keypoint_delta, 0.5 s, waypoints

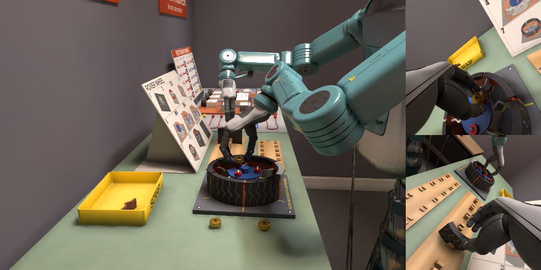R 92 294 1244, 0 100 0, -14 0 -99, 24, tips 15 27 125, 24 66 125, 7 66 125. L 87 306 859, 0 100 0, 98 0 19, 23, tips 16 -28 124, 24 -66 125, 6 -66 125. Base. Camera 387, -1 27 96, 100 2 0

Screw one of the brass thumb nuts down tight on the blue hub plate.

R500500500500500495501500504t500500500i500500500m500500500 L499501500480499481520499519t500493498i499505499m500504498 B500500500
